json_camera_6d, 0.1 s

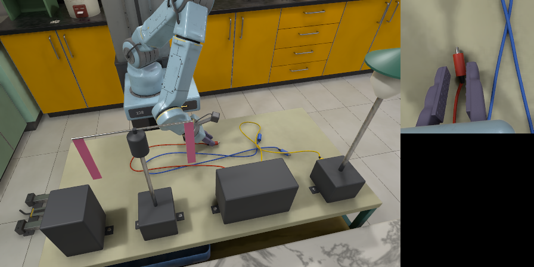R 36 29 855, 68 44 59, 22 65 -73, 21. Base. Camera 631, -3 -73 -68
{"arm": {"position": [0.036, 0.029, 0.855], "rotation": [0.703, -0.623, -0.343, 0.216, 0.646, -0.732], "gripper": 0.021}, "base": [0.000, 0.000, 0.000]}

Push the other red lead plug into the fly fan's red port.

{"arm": {"position": [0.043, 0.036, 0.865], "rotation": [0.703, -0.623, -0.342, 0.216, 0.646, -0.732], "gripper": 0.021}, "base": [0.000, 0.000, 0.000]}
